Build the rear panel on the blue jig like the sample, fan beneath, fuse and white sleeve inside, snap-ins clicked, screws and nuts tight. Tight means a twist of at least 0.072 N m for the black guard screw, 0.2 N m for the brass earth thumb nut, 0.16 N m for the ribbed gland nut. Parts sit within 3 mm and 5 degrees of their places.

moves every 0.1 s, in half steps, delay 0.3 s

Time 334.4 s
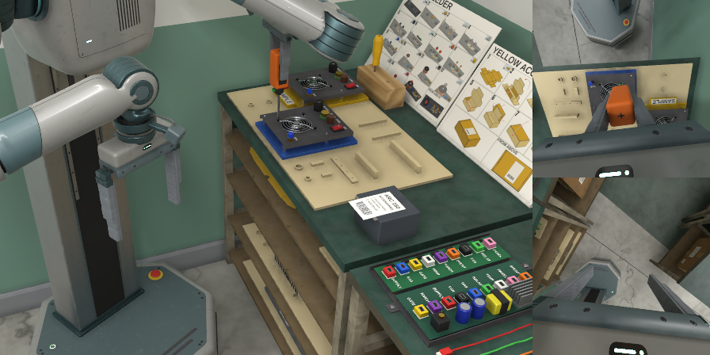C534 R447683483500600500435500424128e375631442 L511706678500600500455500589042e540642599

hold
hold
hold
hold
L498510501
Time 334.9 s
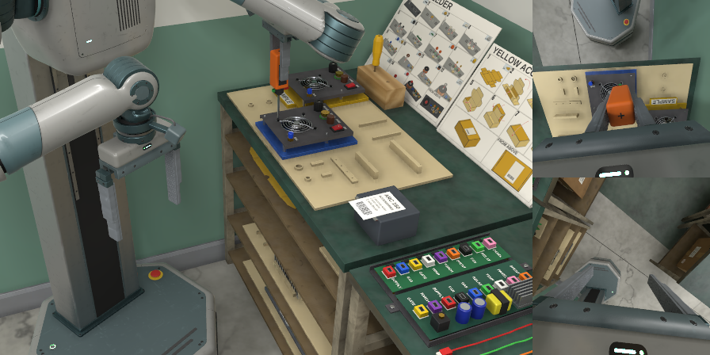C534 R447683483500600500435500424128e375631442 L511706678501600500454501589042e540642600

hold
hold
hold
hold
hold
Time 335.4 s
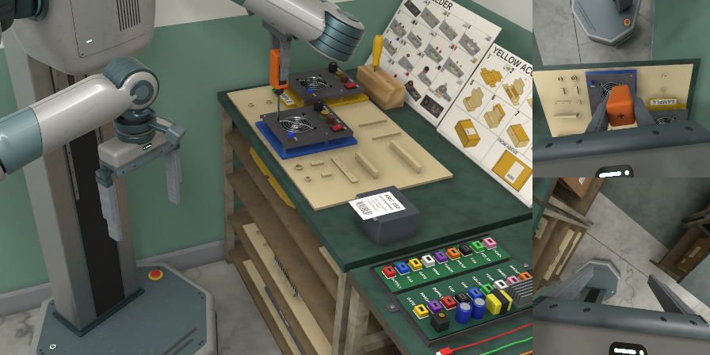C534 R447683483500600500435500424128e375631442 L511706678501600500453501588042e540642600

L499506503501500502500
L499502503501498502500
L499500503
L498498504
L497494502
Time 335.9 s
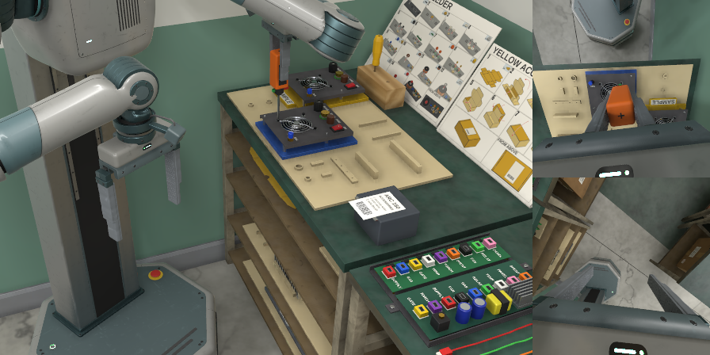C534 R447683483500600500435500424128e375631442 L511706678500600500453500588042e540642599

L497492502
L497490502
L497488502
hold
hold
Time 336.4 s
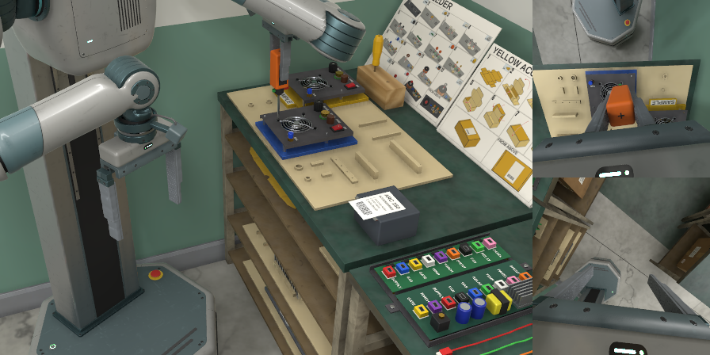C534 R447683484500600500435500424128e375631442 L512706678500600500453500588042e540642599

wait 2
L500490500
L501482502
L518470509
L538464518
L568472529
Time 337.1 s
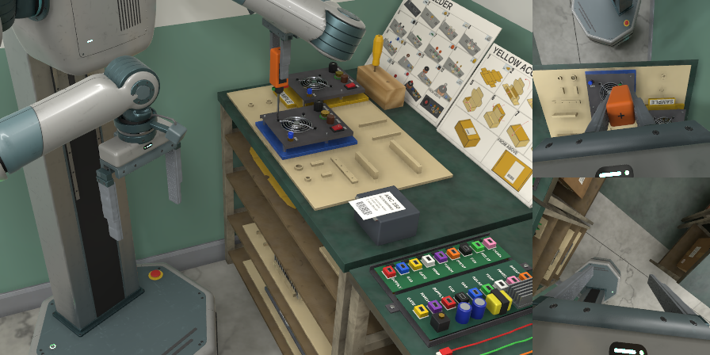C534 R447683484500600500435500424128e375631442 L512704678500600500453500588042e541640599

L586486534
L583502534
L567512527
L540516516
L518514509
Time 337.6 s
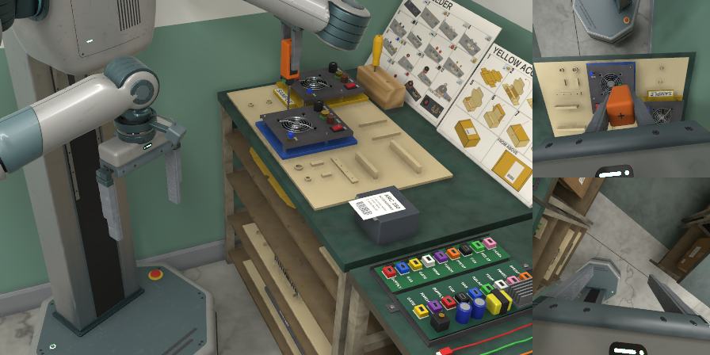C534 R447683484500600500435500424128e375631442 L523700682499600500453500588042e544634601

L505508504
hold
hold
hold
L496500501
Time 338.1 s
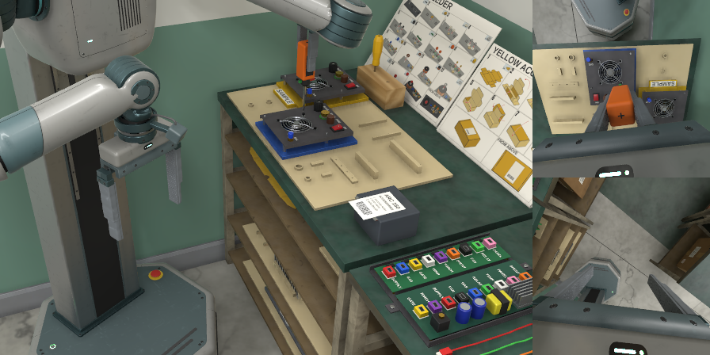C534 R447683484500600500435500424128e375631442 L531703685500600500453500588042e544635602

L496502501
L496504501
L498506501
L498510501
L498512501
L497510502
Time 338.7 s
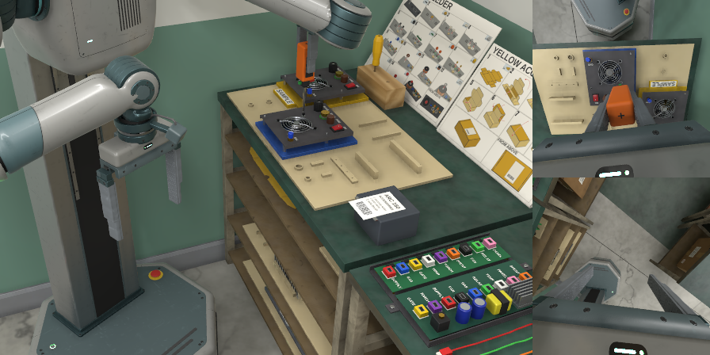C534 R447683484500600500435500424128e375631442 L530704685500600500453500588042e543636602

hold
hold
hold
hold
L498510501
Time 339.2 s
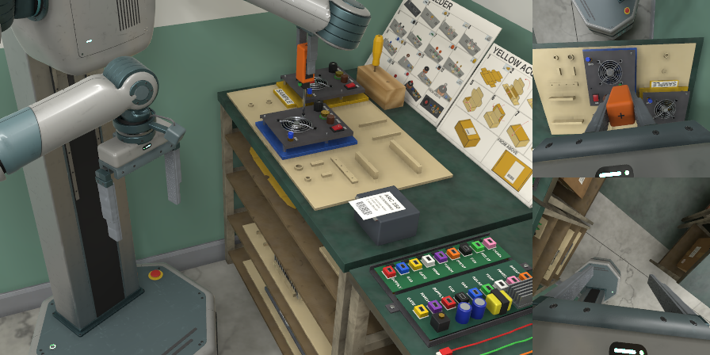C534 R447683483500600500435500424128e375631442 L530705685501600500453500588042e543636603

hold
L498510501
hold
hold
hold
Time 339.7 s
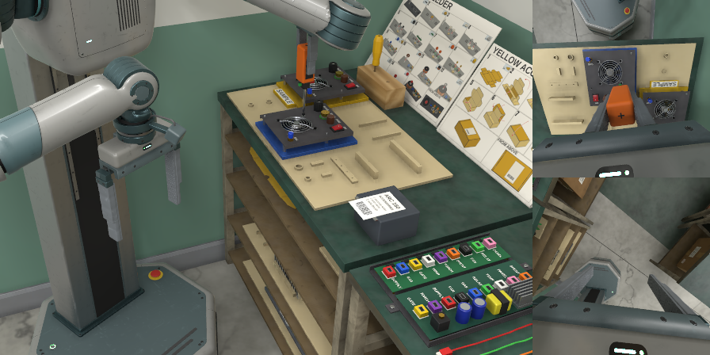C534 R447683483500600500435500424128e375631442 L531705685500600500453500588042e543636602

L498510501
hold
hold
L498510504
hold
